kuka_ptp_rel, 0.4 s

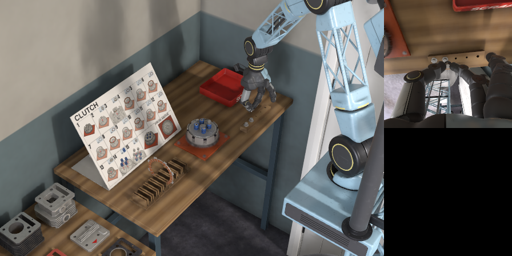R joints 18 24 -2 121 2 35 75, 571 -186 91, 1 0 -100, -12 -99 0, 7, tips 0 -16 175, 30 95 176, 0 14 178, -30 95 176. Torso joints 487. Base. Camera -359 1367 1486, 48 -60 -65, -78 -63 1

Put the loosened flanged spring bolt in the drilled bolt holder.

PTP_REL {A1 -5.28, A2 2.73, A3 -8.81, A4 -0.01, A5 7.26, A6 -1.71, A7 25.46}
GRIP(0.0)
